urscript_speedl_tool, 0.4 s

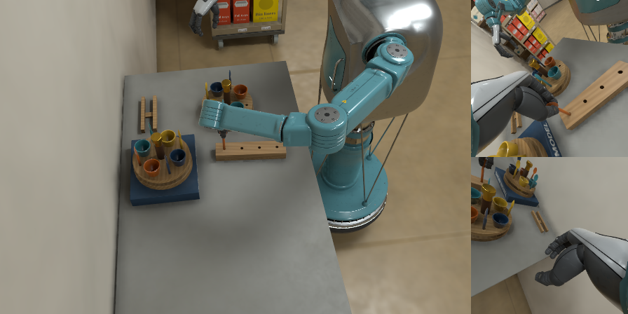R -116 1001 1266, 0 100 0, -81 0 -59, 44, tips 15 17 125, 21 76 126, 5 76 125. L -55 1058 856, 0 100 -1, 0 -1 -100, 2, tips 15 -37 124, 21 -53 126, 4 -54 125. Base. Camera 1170, -1 81 59, 100 2 0

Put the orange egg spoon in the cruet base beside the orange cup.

speedl(in_tool([0.000, 0.000, 0.000, 0.00, 0.00, 0.00]), a=5) # right
rq_move(136) # right
set_thumb([0.000, 0.000, 0.000]) # right
set_index([0.000, 0.000, 0.000]) # right
set_middle([0.000, 0.000, 0.000]) # right
speedl(in_tool([0.003, -0.010, -0.067, 0.02, 0.00, -0.11]), a=5) # left
rq_move(254) # left
set_thumb([0.000, 0.000, 0.000]) # left
set_index([0.000, 0.000, 0.000]) # left
set_middle([0.000, 0.000, 0.000]) # left
set_base([0.000, 0.000, 0.000])
